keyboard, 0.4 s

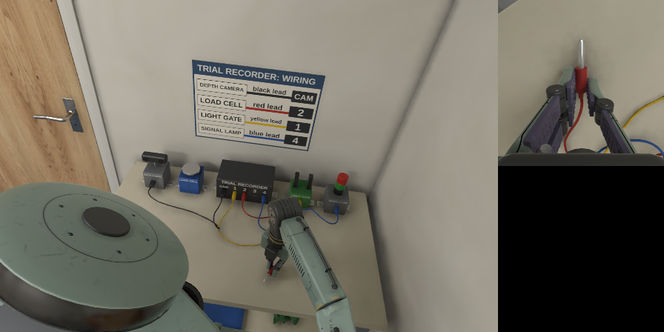R 132 895 568, 0 100 0, -82 0 57, 12. Base. Camera 933, 4 66 75, 100 -7 0

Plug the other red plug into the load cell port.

> a48 r50 w35 e25 x12
